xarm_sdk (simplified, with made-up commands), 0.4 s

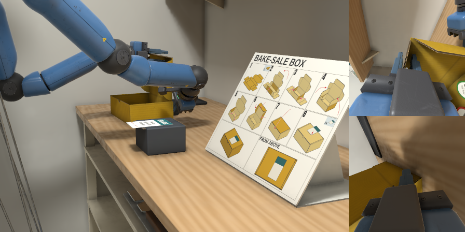R 663 49 893, 8 76 -64, -7 -64 -77, 0. L 644 94 1090, 99 -11 -10, -10 0 -100, 23. Base. Camera -134 -1301 1196, 50 84 -20, 86 -51 -1
right.set_servo_cartesian([663.2, 48.6, 893.1, -129.9, 0.0, -6.3])
right.set_gripper_position(0)
left.set_servo_cartesian([644.0, 94.4, 1089.9, -95.6, -0.4, -96.2])
left.set_gripper_position(212)
base.move(0.0, 0.0, 0.0)

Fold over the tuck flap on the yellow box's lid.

right.set_servo_cartesian([663.7, 48.4, 892.7, -129.9, 0.0, -6.3])
right.set_gripper_position(2)
left.set_servo_cartesian([641.8, 95.0, 1080.8, -83.6, -0.1, -96.3])
left.set_gripper_position(214)
base.move(-0.1, -0.1, 0.0)
